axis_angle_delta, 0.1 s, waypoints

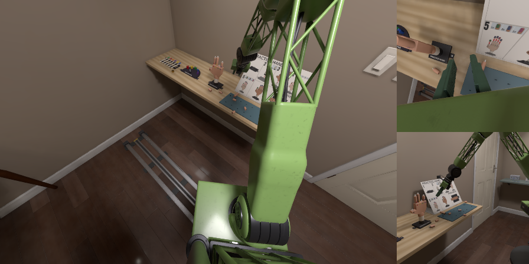R 946 37 180, 57 2 -82, -10 -99 -9, 30. Base. Camera 12 204 725, 57 7 -82, 12 -99 0

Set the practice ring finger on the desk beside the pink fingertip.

position: -0.6 -1.2 -1.8; rotation: 0.05 0.79 -0.61 9.0
base: 0.0 0.0 0.0
